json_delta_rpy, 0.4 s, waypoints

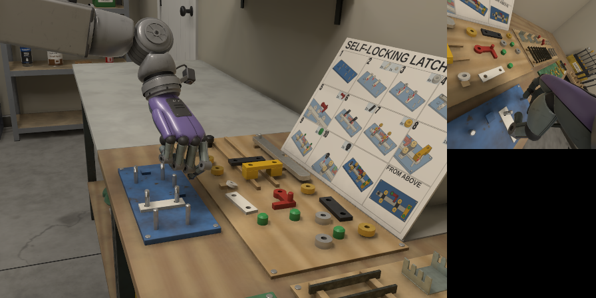R 378 521 63, -9 -12 -99, 100 -4 -9, 16, tips 17 23 104, 17 72 105, 7 36 86, -9 31 78, -18 32 70. Base. Camera 907 59 376, -64 68 -35, 72 69 3

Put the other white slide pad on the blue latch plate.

{"arm": {"position": {"x": 21.5, "y": 24.0, "z": -0.1}, "rotation": {"roll": 5.5, "pitch": -2.0, "yaw": 25.6}, "thumb": {"thumb_x": -0.1, "thumb_y": -0.1, "thumb_z": 0.1}, "index": {"index_x": -0.1, "index_y": -0.1, "index_z": -0.1}, "middle": {"middle_x": 0.0, "middle_y": 0.2, "middle_z": 0.4}, "ring": {"ring_x": 0.0, "ring_y": -0.1, "ring_z": -0.4}, "little": {"little_x": -0.2, "little_y": -0.5, "little_z": -0.4}}, "base": {"forward": 0.1, "left": 0.0, "turn_left": 0.0}}
